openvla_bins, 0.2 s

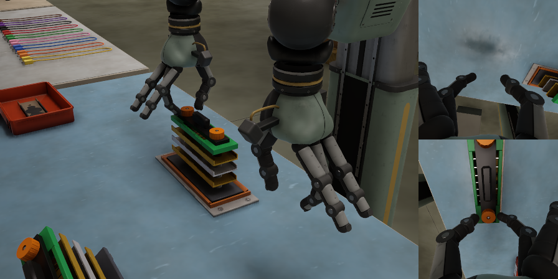R -44 -70 923, 1 90 43, -85 24 -47, 33, tips 0 -26 145, 23 103 129, 0 24 147, -23 102 129. L 108 68 624, 2 90 44, -64 -33 70, 44, tips 0 32 145, 23 -103 129, 0 -30 147, -23 -101 131. Base. Camera 488, -1 -90 -45

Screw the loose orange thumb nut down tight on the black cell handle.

127 129 128 128 129 128 50 128 132 128 128 128 128 128 124 128 128 128 128 128 128 128 128 128 128 91 128 128 128 128 128 128 128 128 128 128 128 128 128 128 128
